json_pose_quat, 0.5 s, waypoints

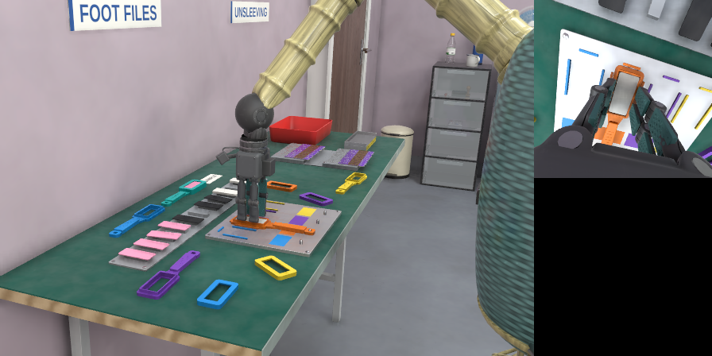R 703 -119 40, 1 0 -100, 12 -99 0, 34. Camera 108 985 503, 43 -85 -29, -89 -46 3
{"arm": {"position": [0.703, -0.119, 0.040], "rotation": [0.002, -0.998, -0.059, -0.003], "gripper": 0.034}}

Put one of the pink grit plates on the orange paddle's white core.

{"arm": {"position": [0.725, -0.074, 0.080], "rotation": [0.003, -0.998, -0.057, -0.005], "gripper": 0.038}}
